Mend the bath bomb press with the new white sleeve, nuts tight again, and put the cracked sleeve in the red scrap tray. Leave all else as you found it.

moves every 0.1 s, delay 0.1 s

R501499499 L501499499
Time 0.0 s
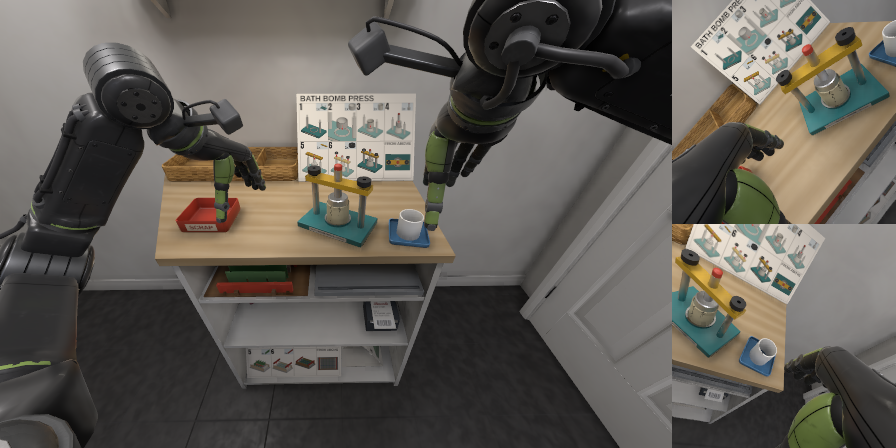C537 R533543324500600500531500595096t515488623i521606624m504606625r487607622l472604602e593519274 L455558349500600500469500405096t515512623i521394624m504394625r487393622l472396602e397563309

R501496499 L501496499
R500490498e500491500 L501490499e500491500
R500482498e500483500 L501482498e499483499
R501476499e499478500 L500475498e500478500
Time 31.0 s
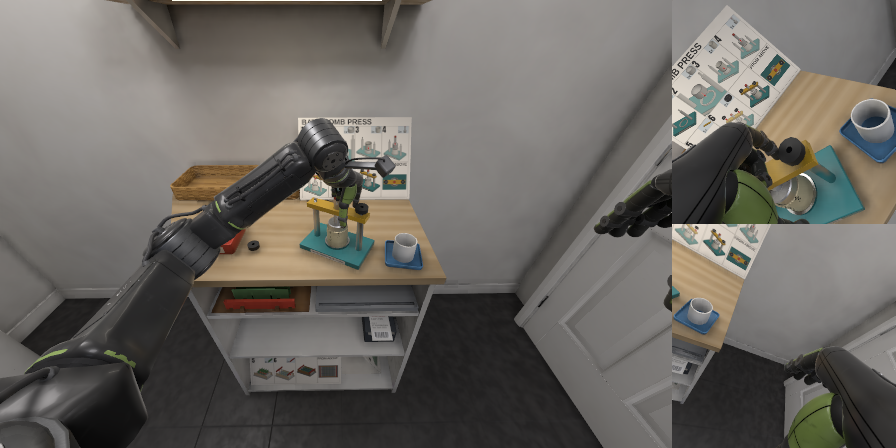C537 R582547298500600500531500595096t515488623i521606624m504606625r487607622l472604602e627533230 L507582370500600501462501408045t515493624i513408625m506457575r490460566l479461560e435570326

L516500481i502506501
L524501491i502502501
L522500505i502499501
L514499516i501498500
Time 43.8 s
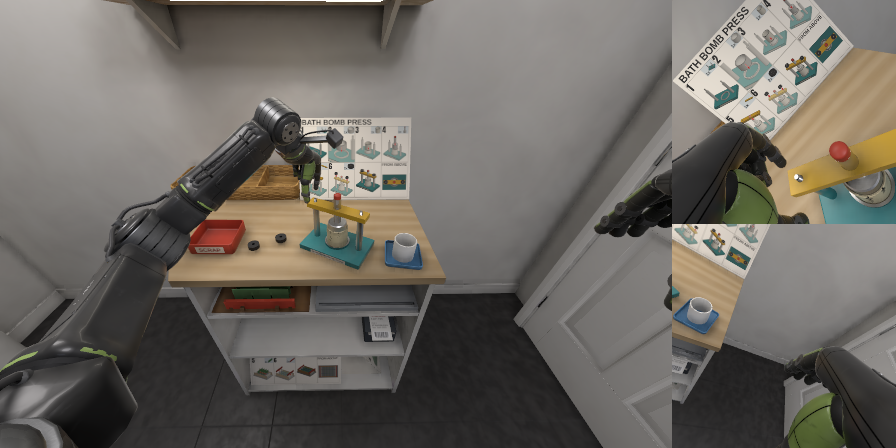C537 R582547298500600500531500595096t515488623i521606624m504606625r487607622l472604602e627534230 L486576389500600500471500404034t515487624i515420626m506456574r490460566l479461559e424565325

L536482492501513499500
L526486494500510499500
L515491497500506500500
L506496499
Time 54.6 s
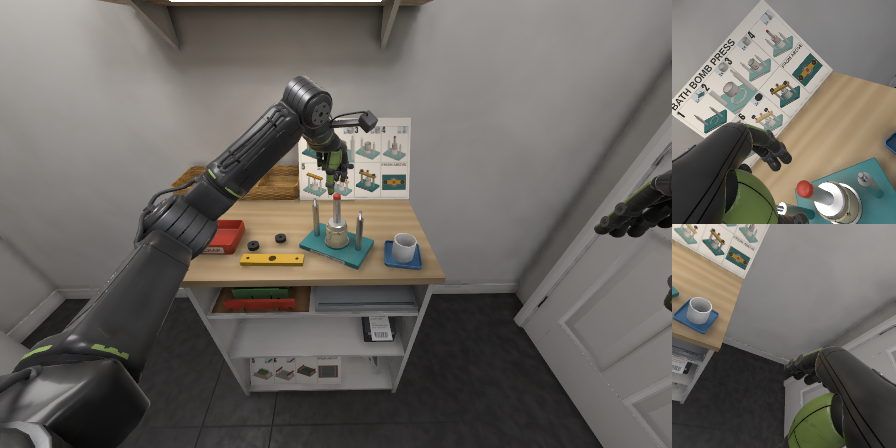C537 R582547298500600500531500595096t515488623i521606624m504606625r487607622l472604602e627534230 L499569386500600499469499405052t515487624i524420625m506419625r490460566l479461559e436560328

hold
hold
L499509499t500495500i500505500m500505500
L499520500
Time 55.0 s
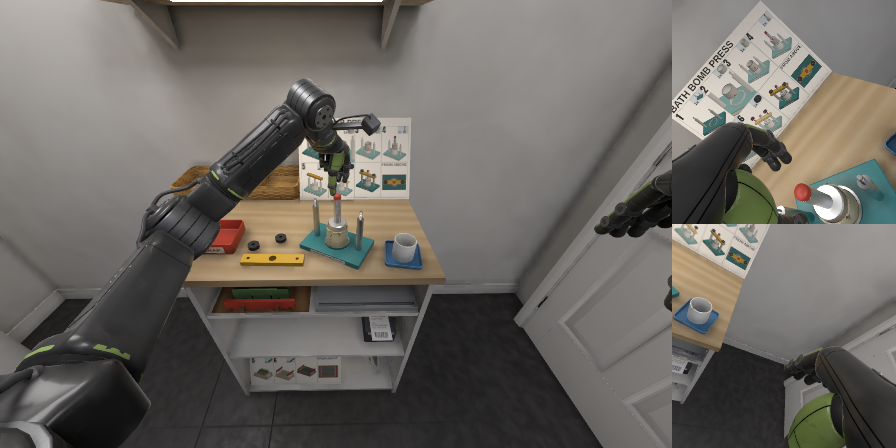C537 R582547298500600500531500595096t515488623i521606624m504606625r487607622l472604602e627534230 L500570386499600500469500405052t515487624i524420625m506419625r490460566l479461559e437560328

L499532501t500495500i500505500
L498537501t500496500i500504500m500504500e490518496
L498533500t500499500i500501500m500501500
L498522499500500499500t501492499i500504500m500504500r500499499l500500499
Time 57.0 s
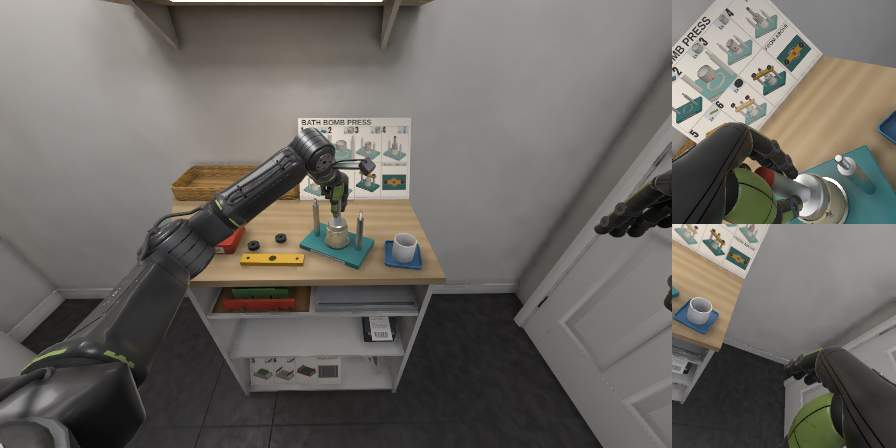C537 R582547298500600500531500595096t515488623i521606624m504606625r487607622l472604602e627533230 L500589386500600500469500405014t515470625i524441626m506440626r490459566l479461560e432570326

Lt500494499i500502499m500502499
Lt501486496i499503498m500504497r500500498l500500498
Lt501485496i499503498m500506498r500500497l501500497
L499499499i499505498
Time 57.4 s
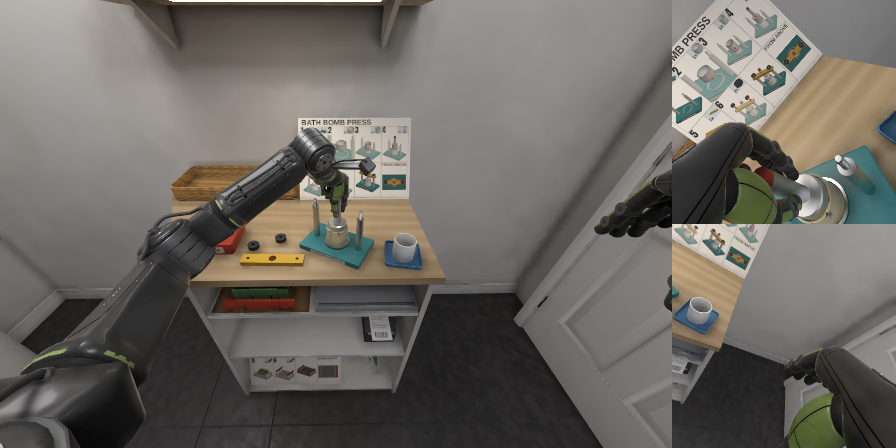C537 R582547298500600500531500595096t515488623i521606624m504606625r487607622l472604602e627534230 L500589386500600500469500405012t515468624i524442625m506440625r490459565l479461559e432570326

Lm499507498r500500497l501499497
Lm499507497r500500497
L499500500t501487496i498506498l500500498
Lr500500497l500500498
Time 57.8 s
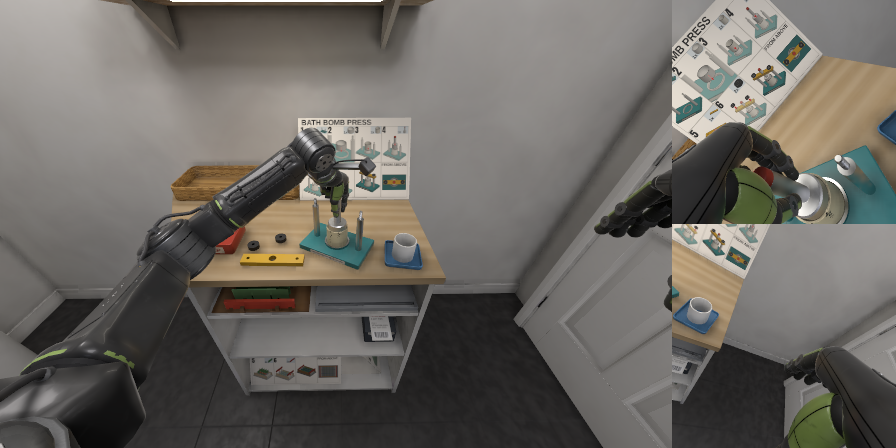C537 R582547298500600500531500595096t515488623i521606624m504606625r487607622l472604602e627534230 L500589386500600500469500405012t515468624i524443625m506440625r490460561l479460555e432570326

Lt501486496l500500498
Lm500507497r500499497l500499498
L499498499l500499498
L498489498t501485496r499499498
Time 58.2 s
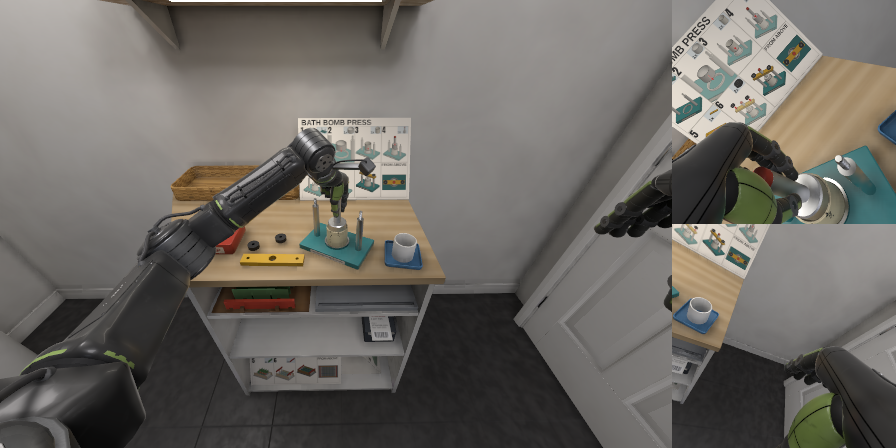C537 R582547298500600500531500595096t515488623i521606624m504606625r487607622l472604602e627534230 L500589387500600500469500405011t515468624i523442625m506440625r491459558l479460553e432571326

L498476498i499507498l500499499
L499459499500499500500t501484495m500508496r499499499
L499448500t501483494i499508497m500509496l500499499
L494443502500498500500r500498499
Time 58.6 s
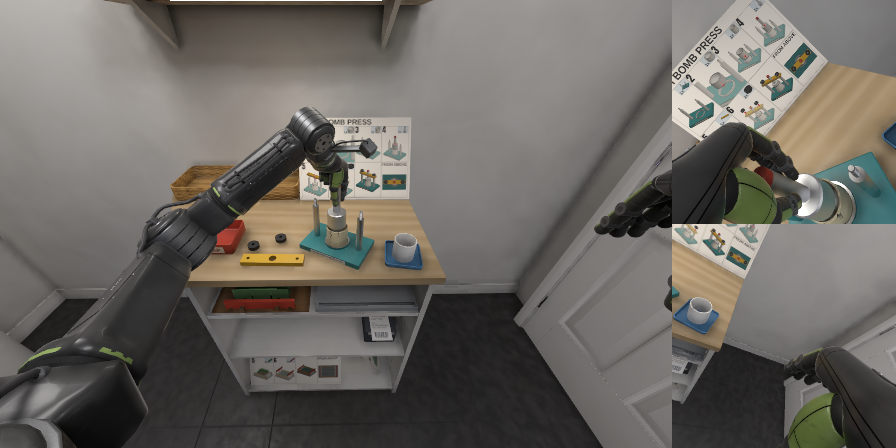C537 R582547298500600500531500595096t515488623i521606624m504606625r487607622l472604602e627533230 L500578386500600500470500405011t515468624i524442626m506440625r490458556l478458551e434566327

L485448505500498500500i498508497
L470465514501497500500
L456483523501496500500
L450498527500496500500
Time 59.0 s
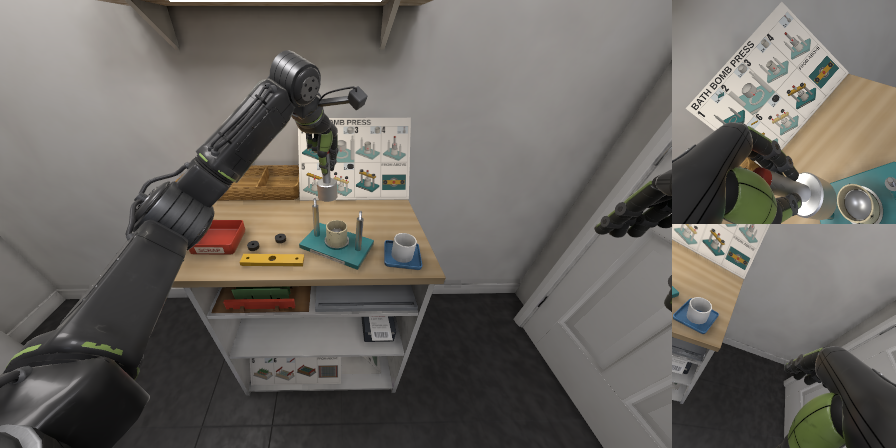C537 R582547298500600500531500595096t515488623i521606624m504606625r487607622l472604602e627533230 L491560391500600500473500404011t515468624i524443625m506440625r490457556l478458551e435554328

L451505526500496500500e480498495
L452512525500496500500
L453515524501496500500
L455521523501496500500
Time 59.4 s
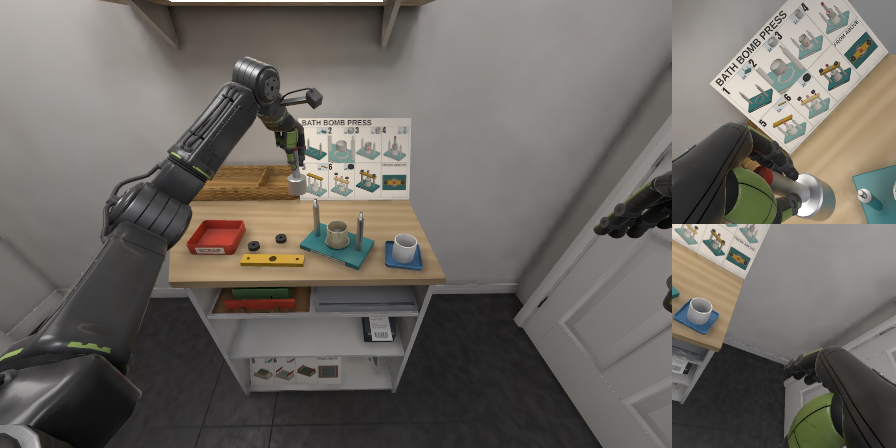C537 R582547298500600500531500595096t515488623i521606624m504606625r487607622l472604602e627534230 L470564403500600500479500402011t515468624i524443625m506440625r490457556l478458551e428554326

L459527520501496500500
L468538515500497500500
L479547510500498500500
L490552505501498500500
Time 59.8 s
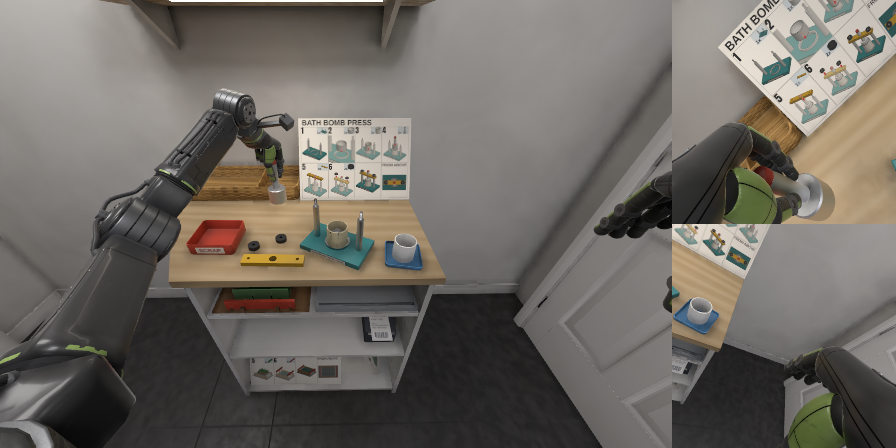C537 R582547298500600500531500595096t515488623i521606624m504606625r487607622l472604602e627534230 L455579411500600500484500401011t515467624i524443625m506440625r490457556l478458551e422559324

L497551501
L500542499500499500500
L501529498500499500500e497512497
L501515499
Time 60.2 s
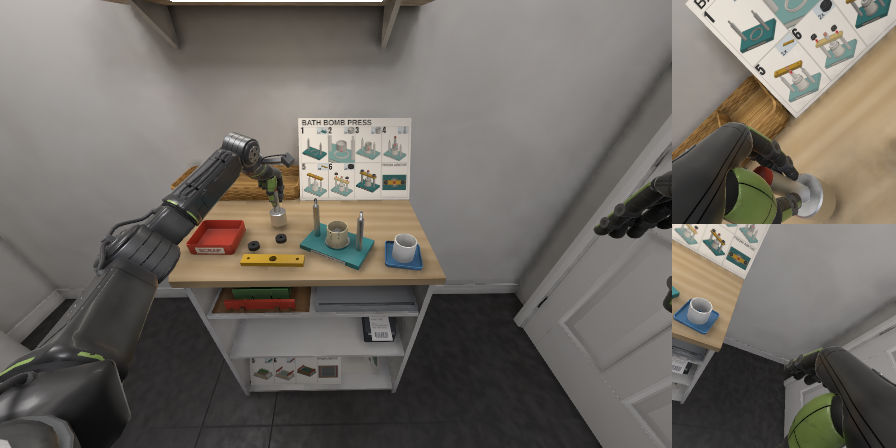C537 R582547298500600500531500595096t515488623i521606624m504606625r487607622l472604602e627534230 L453599412500600500486500401011t515467624i524443625m506440625r490457556l478458551e419570321

L500506499
hold
hold
hold
L500498499
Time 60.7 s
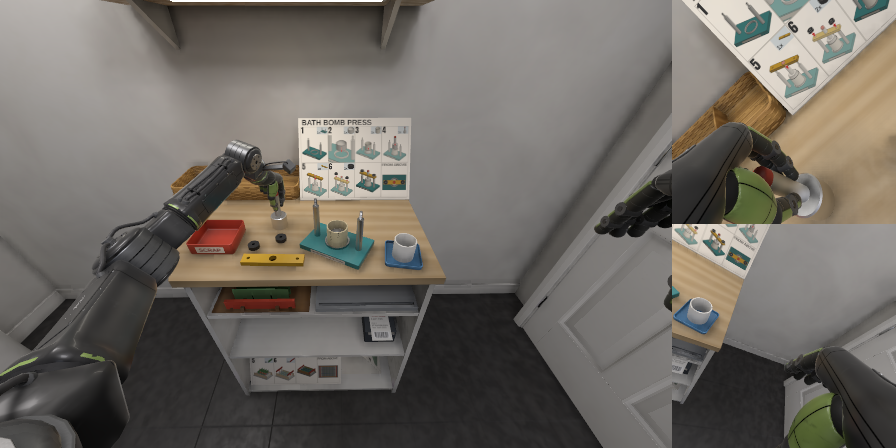C537 R582547298500600500531500595096t515488623i521606624m504606625r487607622l472604602e627534230 L453602413500600500486500401011t515468624i524443625m506440625r490457556l478458551e418572321

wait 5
L500498499
hold
L500499499t501488496i499505498m500507497
L500500499t500497499i500502499m500502499
Lt500501500i500499500m500499500
L500500499t500503500i500496500m500496500
Lt500505500i500493500m500494500
Lt500518500i500480500m500482500r500501502l500501501
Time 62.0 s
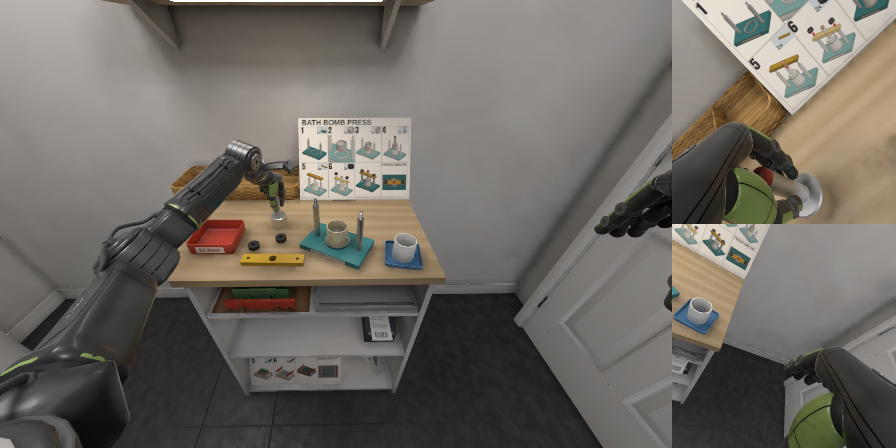C537 R582547298500600500531500595096t515488623i521606624m504606625r487607622l472604602e627534230 L453602413500600500486500401017t515471624i524440625m506437625r490457556l478458551e418571321

Lt500527500i500471500m500473500r500502506l501502505
Lt500524500i500473500m500475500r500502504l500502504
Lr500502506l501502506
L499499499r500501505
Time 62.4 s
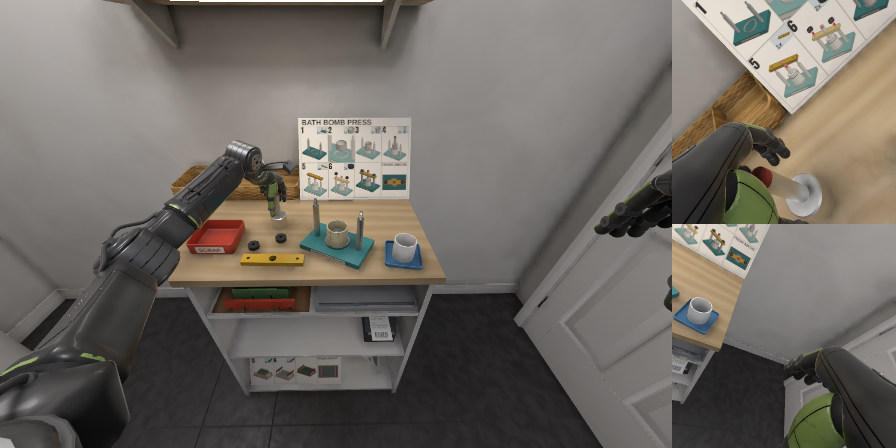C537 R582547298500600500531500595096t515488623i521606624m504606625r487607622l472604602e627534230 L453602413500600500486500401073t515497625i524409626m506409626r490459561l478460555e418572321

Ll501500504
Lr500500502l500500502
L500498499
hold
L500495499
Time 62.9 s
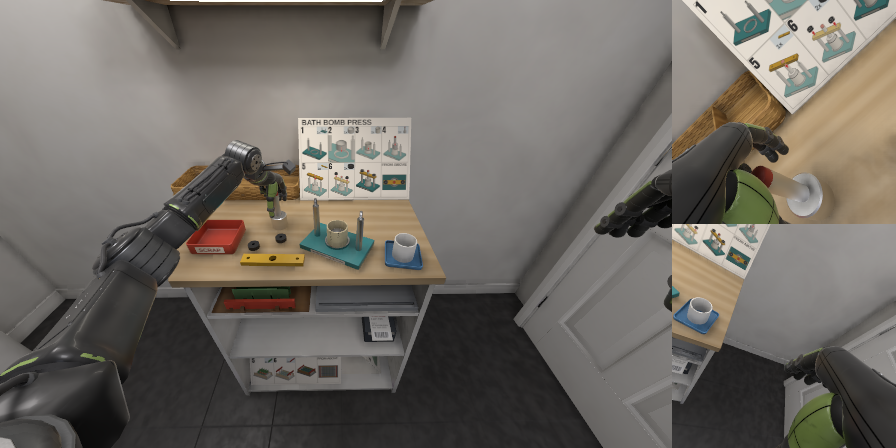C537 R582547298500600500531500595096t515488623i521606624m504606625r487607622l472604602e627534230 L453602413500600500486500401079t515500624i524406625m506406625r490460566l479461560e418572321

L500486499
L502477498
L508472494500502500500
L517472489500505500500
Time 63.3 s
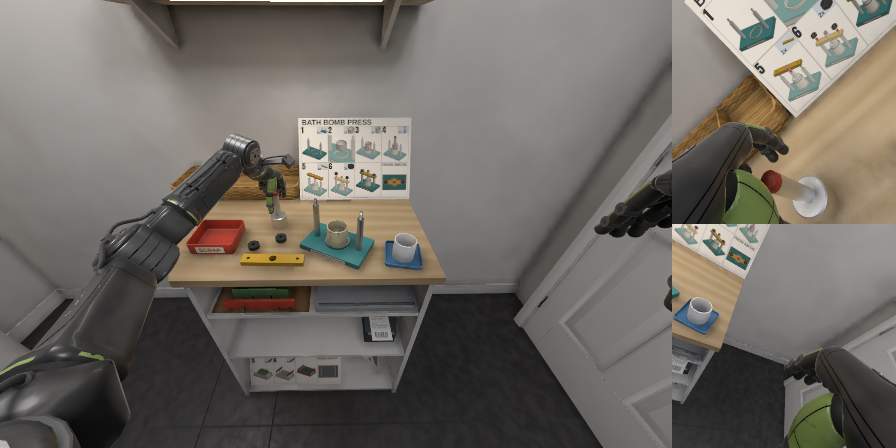C537 R582547298500600500531500595096t515488623i521606624m504606625r487607622l472604602e627533230 L453597413500600500486500401079t515500624i524406625m506406625r490460566l478461560e419569322

L531484482500508500500
L541496476500509500500
L546503473500510501500
L547502473500510500500
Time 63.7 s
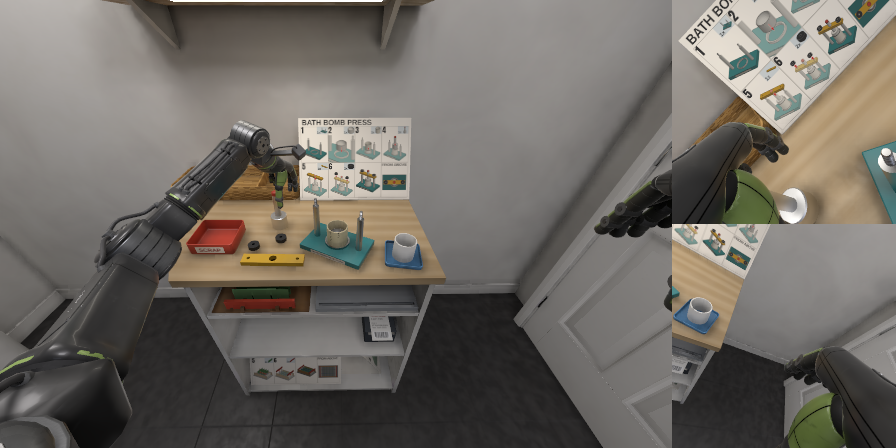C537 R582547298500600500531500595096t515488623i521606624m504606625r487607622l472604602e627534230 L465591406500600500476500403079t515500624i524406625m506406625r490460566l478461560e420569322

L547503473499509500500e511504503
L547503474499509500500
L545502476500509500500
L541502478500508499500
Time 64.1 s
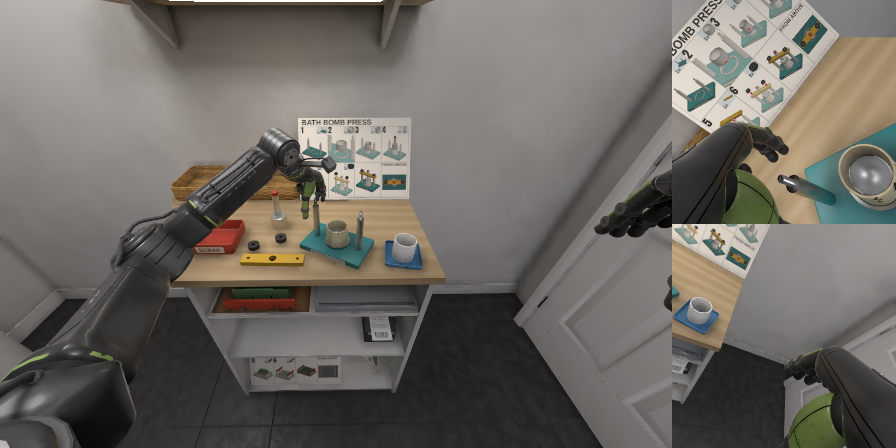C537 R582547298500600500531500595096t515488623i521606624m504606625r487607622l472604602e627534230 L485592395499600500463500407079t515500624i524406625m506406625r490460566l478461560e424571324

L531501483500506499500
L520500488500504500500
L509499493
L502499497500501500500
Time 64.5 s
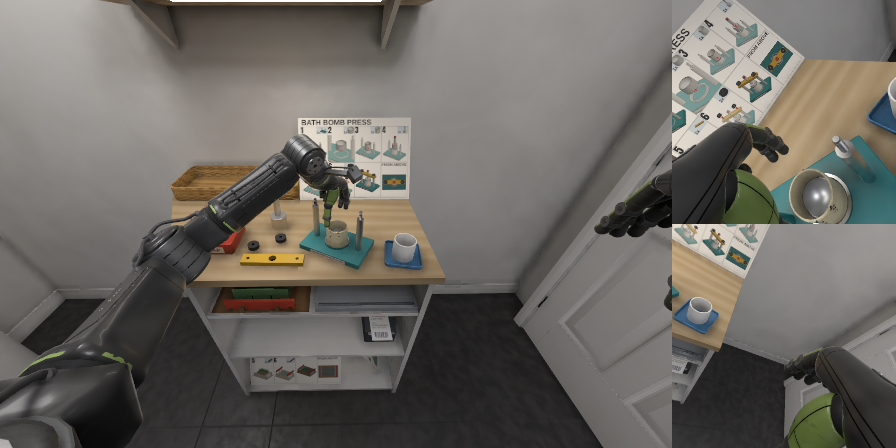C537 R582547298500600500531500595096t515488623i521606624m504606625r487607622l472604602e627533230 L500593387500600500454500411079t515500624i524406625m506406625r490460566l478461560e430573325

hold
L499499500
L499501500
L499511499
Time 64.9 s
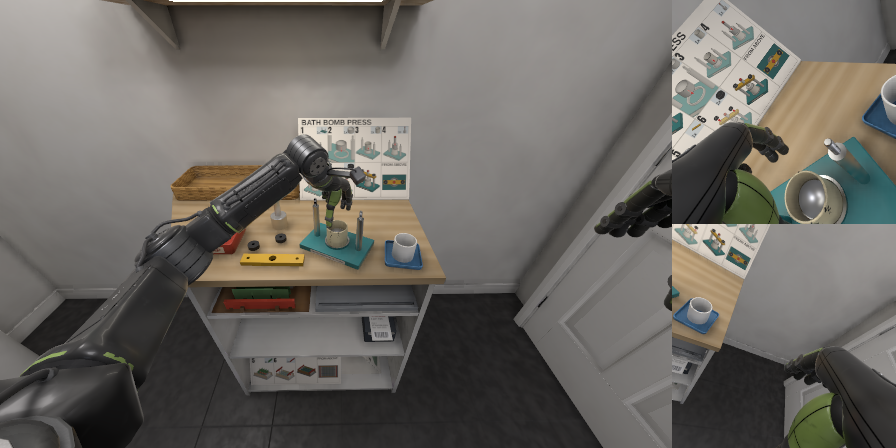C537 R582547298500600500531500595096t515488623i521606624m504606625r487607622l472604602e627533230 L500593387499600500453500412079t515500624i524406625m506406625r490460566l478461560e431573325

L498521499
L498525500
L498522500
L499513500
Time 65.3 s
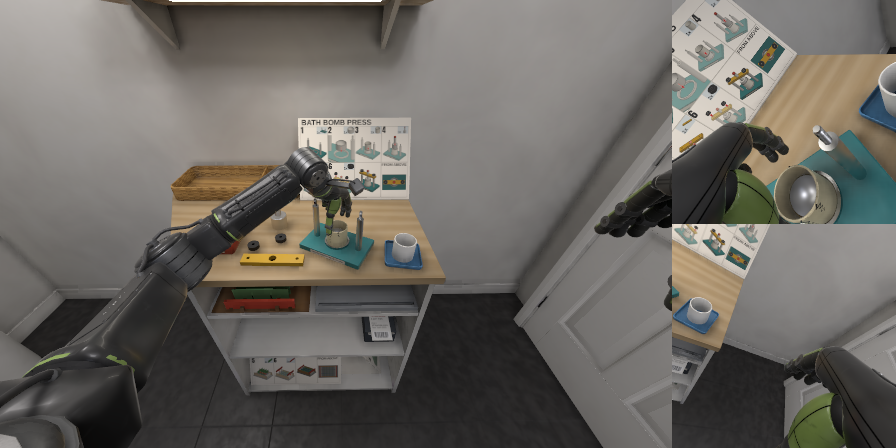C537 R582547298500600500531500595096t515488623i521606624m504606625r487607622l472604602e627533230 L500601387499600500453500412079t515500624i524406625m506406625r490460566l478461560e430577324

hold
hold
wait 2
Lt500493500i499507500m500507500
L500498499t500488500i499512500m500512500
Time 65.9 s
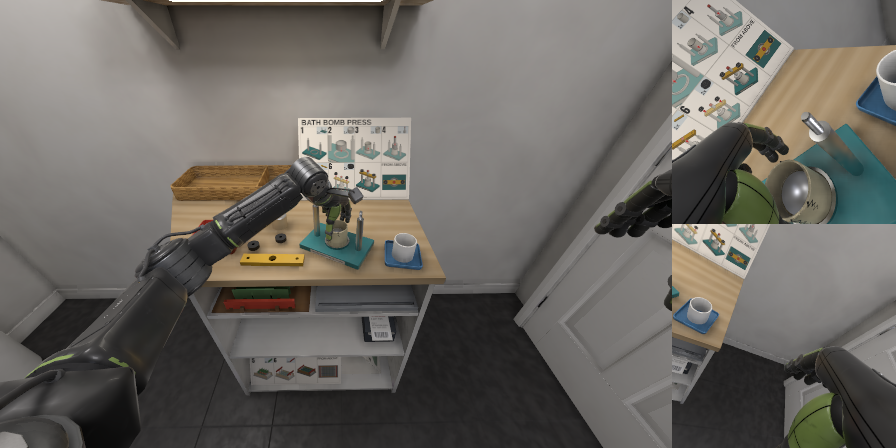C537 R582547298500600500531500595096t515488623i521606624m504606625r487607622l472604602e627533230 L500604387499600500453500412079t515500624i524406625m506406625r490460566l478461560e429579323

Lt500489500i500512500m500512500
Lt500489500i500512500m500512500
Lt500501500i500504500m500504500
L500498500t500496500i499500500m500500499l500500499
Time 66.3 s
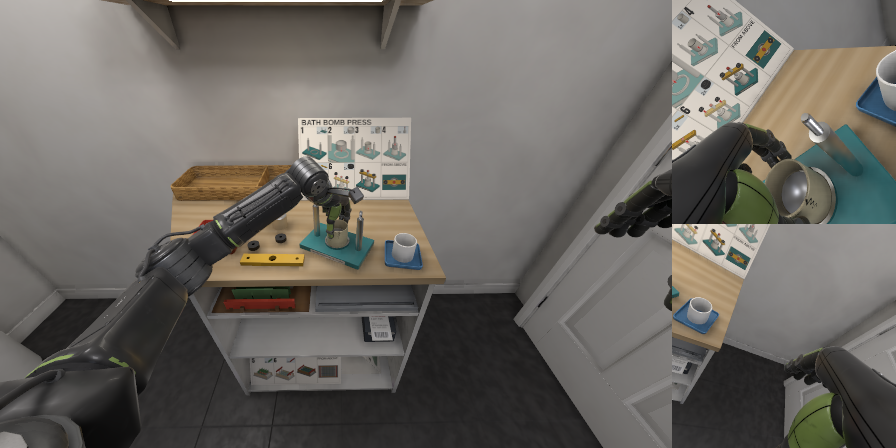C537 R582547298500600500531500595096t515488623i521606624m504606625r487607622l472604602e627533230 L500604387499600500453500412055t515490625i524419626m506419626r490460566l478461560e429579323

Lt501487499i500502500m500503499r500500497l501500498
Lt501480498i500506499m500506498l501500497
Lt501482498r500500497
Lt501480497i499511499m500511498r500500497l501499497
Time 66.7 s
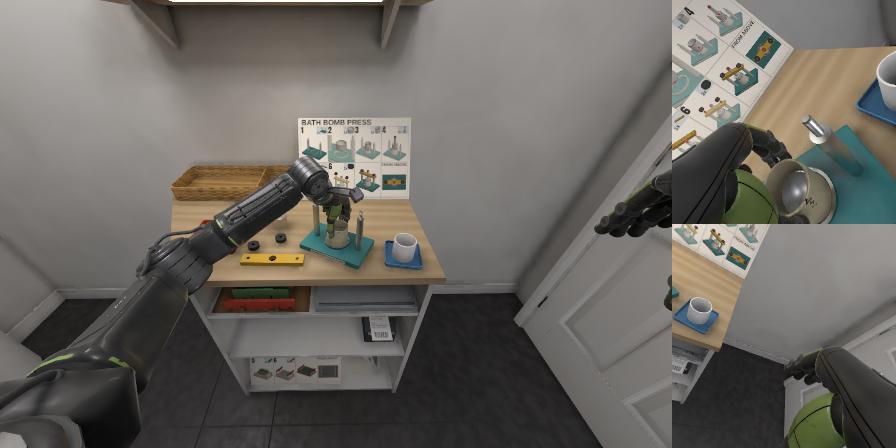C537 R582547298500600500531500595096t515488623i521606624m504606625r487607622l472604602e627533230 L500604387499600500453500412054t515489624i524420626m506420625r490460563l479461558e430579323

Lr500500497
Lr500500497l500500498
Lr500499497l500500498
L500499499
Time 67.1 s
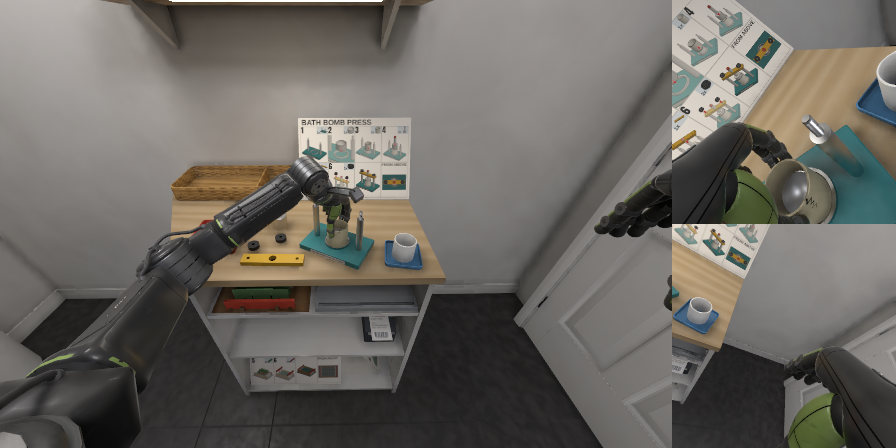C537 R582547298500600500531500595096t515488623i521606624m504606625r487607622l472604602e627534230 L500604387499600500453500412053t515489624i524421626m506421625r490460560l479460554e430579323

Lr500499498l500499498
hold
hold
L500488499r499499499l500499499
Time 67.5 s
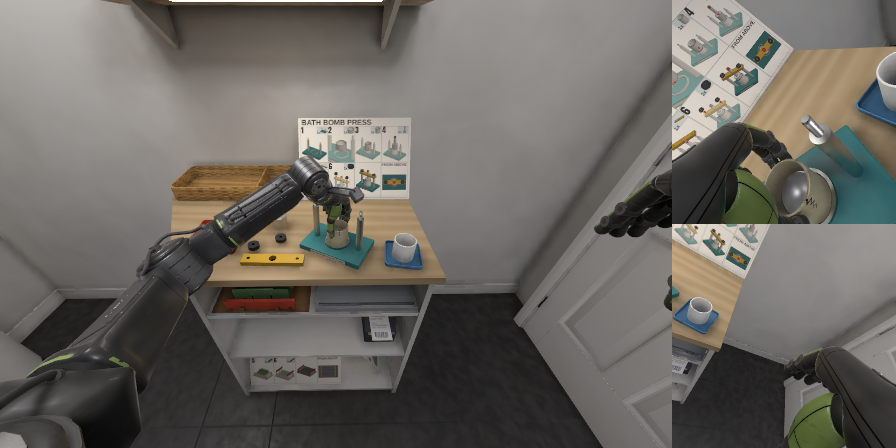C537 R582547298500600500531500595096t515488623i521606624m504606625r487607622l472604602e627533230 L500604387499600500453500412053t515489624i524421626m506421625r490459557l479460552e430579323

L500476499
L500461499500499500500
L499452498500498500500r500499499e506475507
L498445498500497499500e507468508
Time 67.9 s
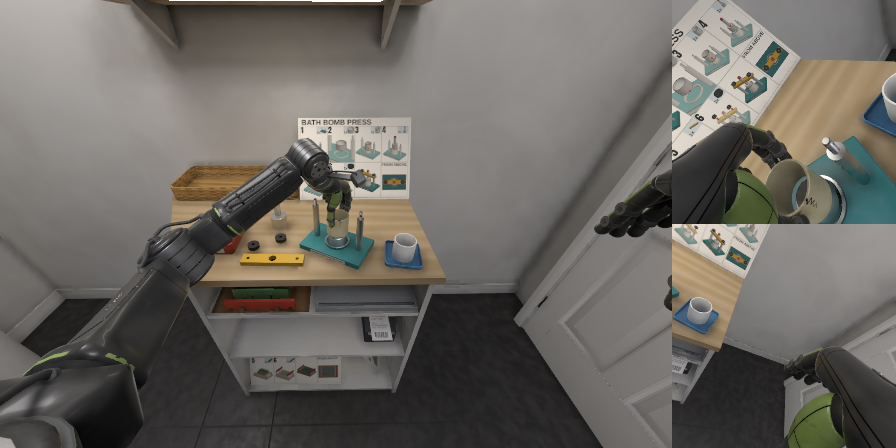C537 R582547298500600500531500595096t515488623i521606624m504606625r487607622l472604602e627533230 L501592387500600500454500411053t515489624i524421626m506421625r490458557l478459551e431574325

L494445499500496500500
L480452501500496500500
L465464503500496500500
L451482504500493500500
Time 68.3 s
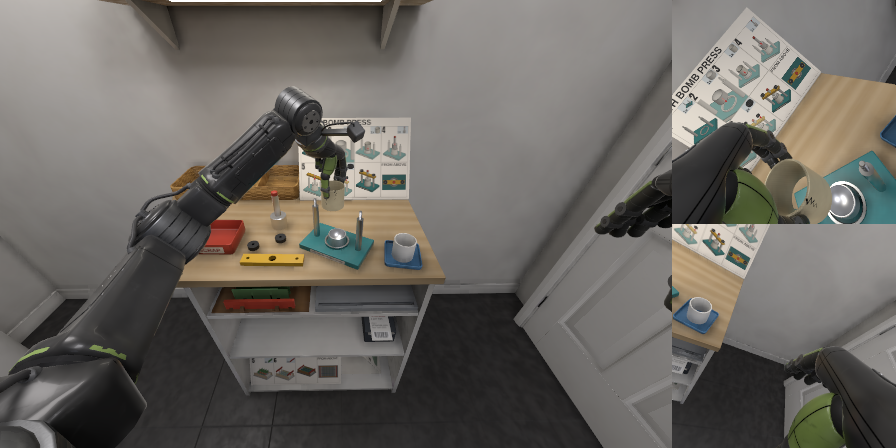C537 R582547298500600500531500595096t515488623i521606624m504606625r487607622l472604602e627533230 L495571388500600500459500409053t515489624i524421626m506421625r490457556l478459551e432562327

L445498504500490500500
L444508504499490500500
L446510504499492500500
L447513503500493500500
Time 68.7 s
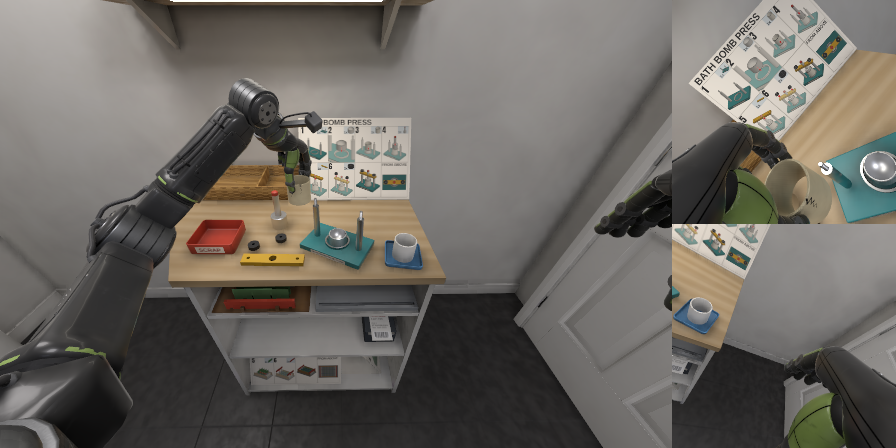C537 R582547298500600500531500595096t515488623i521606624m504606625r487607622l472604602e627534230 L472571390500600500472500404053t515489624i524421626m506421625r490457556l478459551e420562323

L446514502500493500500
L446515502500493500500
L446515503500493500500e469502479
L446515503500493501500
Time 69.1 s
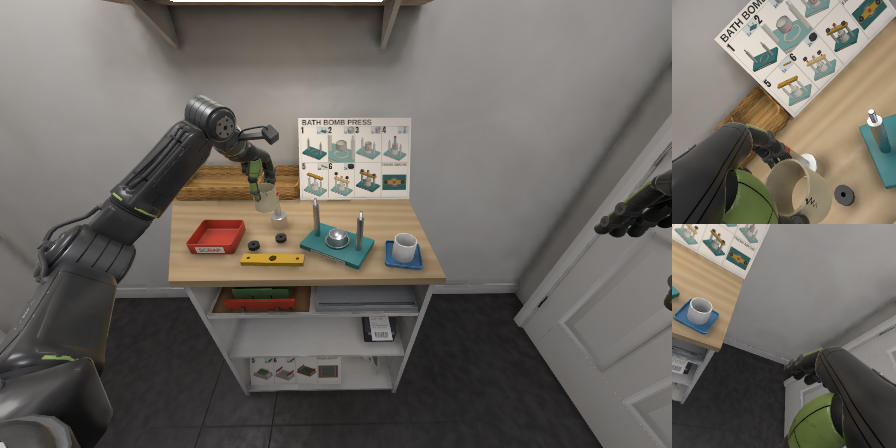C537 R582547298500600500531500595096t515488623i521606624m504606625r487607622l472604602e627534230 L449577391500600500482500402053t515489624i524421626m506421625r490457556l478459551e406566316

L446515504500493501500
L448515504500494500500
L450515504500493500500
L453516503501493500500
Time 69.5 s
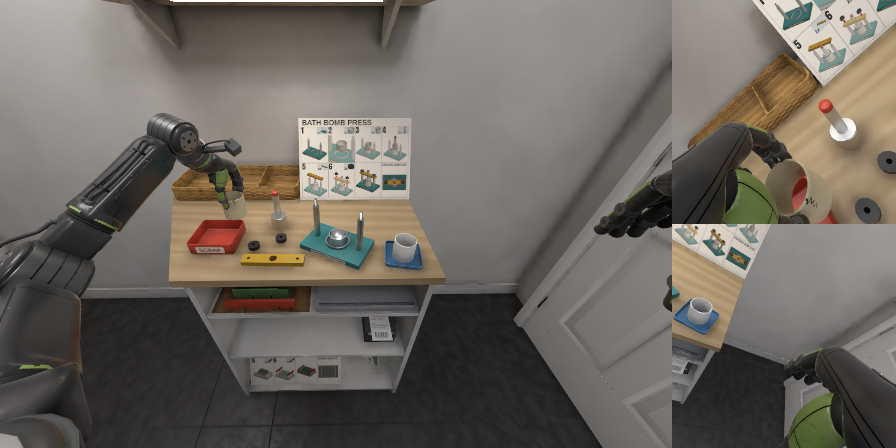C537 R582547298500600500531500595096t515488623i521606624m504606625r487607622l472604602e627534230 L426585393500600500492500400053t515489624i524421626m506421625r490457556l478459551e395566307

L459517501501494500500
L472518500500495500500
L485517500
L494511500
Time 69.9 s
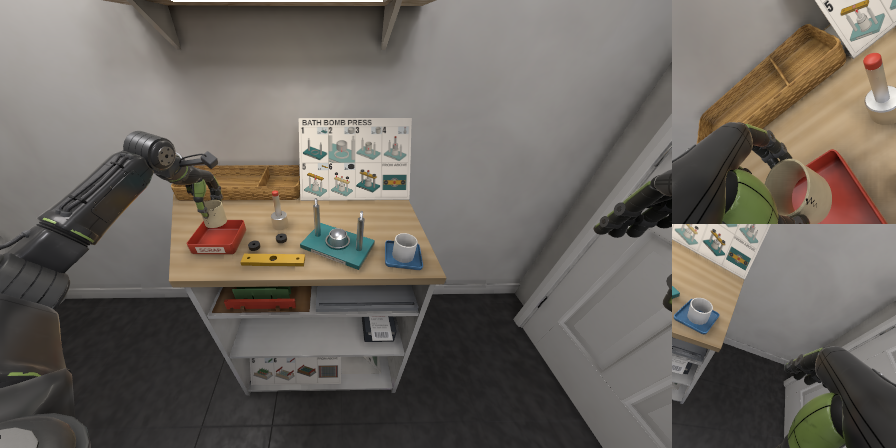C537 R582547298500600500531500595096t515488623i521606624m504606625r487607622l472604602e628534230 L411593395500600500500500400053t515489624i524421626m506421625r490457556l478459551e390567302

hold
hold
hold
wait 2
L502498498
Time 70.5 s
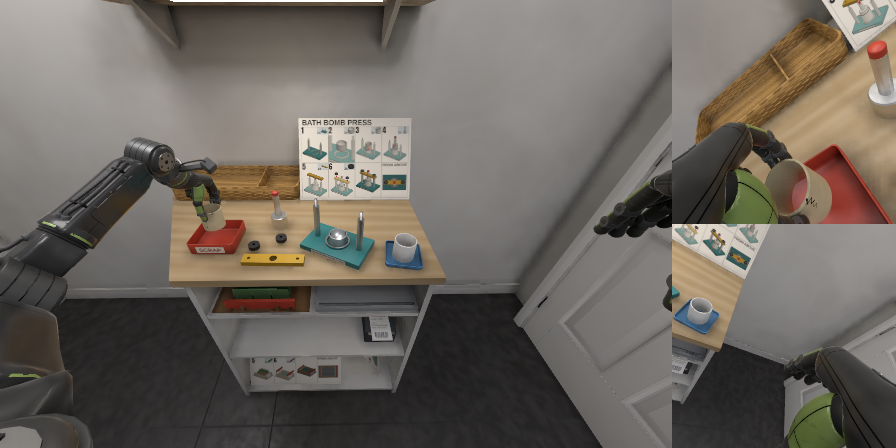C537 R582547298500600500531500595096t515488623i521606624m504606625r487607622l472604602e627534230 L410595395500600500500500400053t515489624i524421626m506421625r490457556l478459551e389568301

hold
hold
hold
L499505499
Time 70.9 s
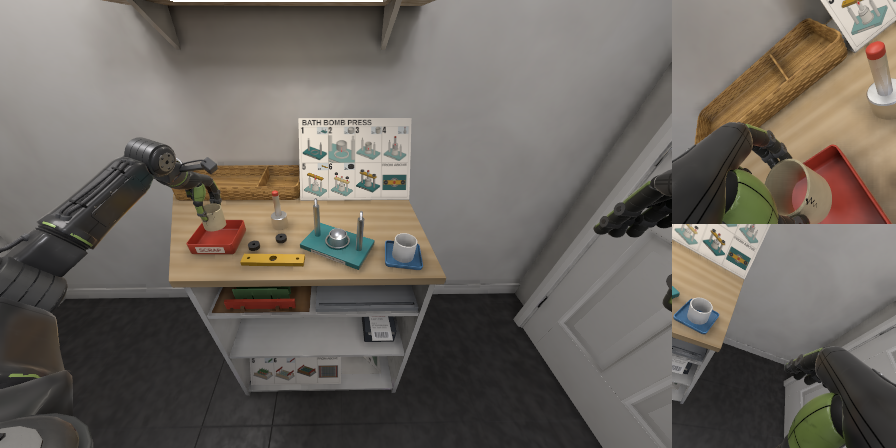C537 R582547298500600500531500595096t515488623i521606624m504606625r487607622l472604602e627534230 L410595394500600500500500400053t515489624i524421626m506421625r490457556l478459551e389568301

L498512499
L498519498
L499523498
L500521499
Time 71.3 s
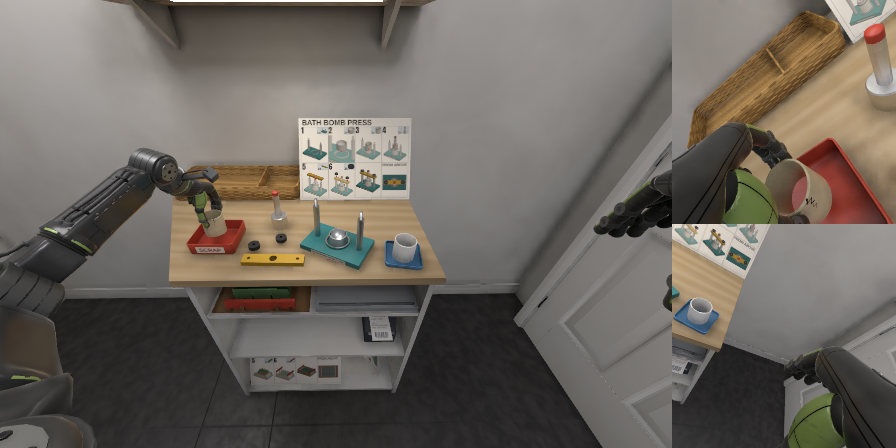C537 R582547298500600500531500595096t515488623i521606624m504606625r487607622l472604602e628534230 L410601394500600500500500400053t515489624i524421626m506421625r490457556l478459551e388569299

L501516499
L501510499
L501505499
hold
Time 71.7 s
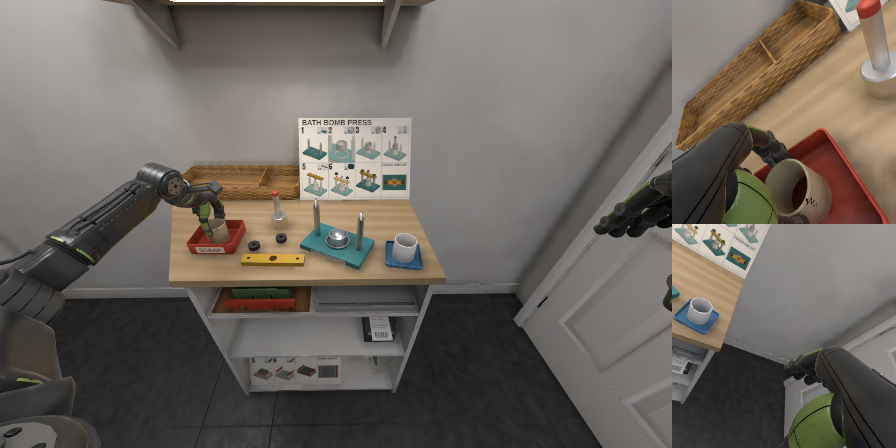C537 R582547298500600500531500595096t515488623i521606624m504606625r487607622l472604602e628534230 L410608394500600500500500400053t515489624i524421626m506421625r490457556l478459551e388571298

hold
Lt501490499i500505499m500505499
Lt500501500i500501500m500501500
Lt500502500i500498500m500498500
Lt500503500i500495500m500495500
